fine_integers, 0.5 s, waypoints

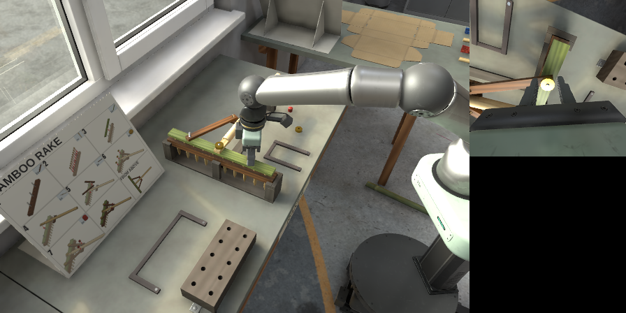R 637 -90 132, 0 0 -100, 16 99 0, 35. Camera 743 625 878, -6 -69 -72, -100 8 0
63739,-8992,13191,2495,31296,-45,3509

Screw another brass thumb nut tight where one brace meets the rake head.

63733,-9010,13170,-5602,30889,-48,3509
